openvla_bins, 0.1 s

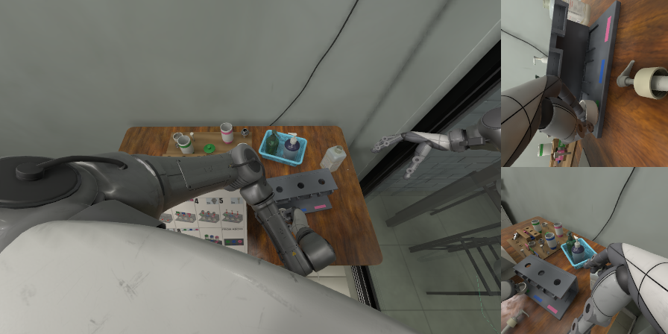R 453 -16 651, -48 70 53, -43 -71 56, 104, tips 9 -10 133, 25 112 135, 6 113 135, -11 113 131. L 125 213 801, -58 22 79, -31 83 -47, 0, tips 18 -47 133, 18 -58 134, 7 -49 68, -11 -46 60. Base. Head 22 58. Camera 847, 0 -53 -85

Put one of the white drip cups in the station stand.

128 128 128 128 128 128 255 128 128 128 128 128 128 128 128 128 128 128 128 128 128 128 128 129 128 0 128 128 128 128 128 128 128 128 128 128 128 128 128 128 128 128 128
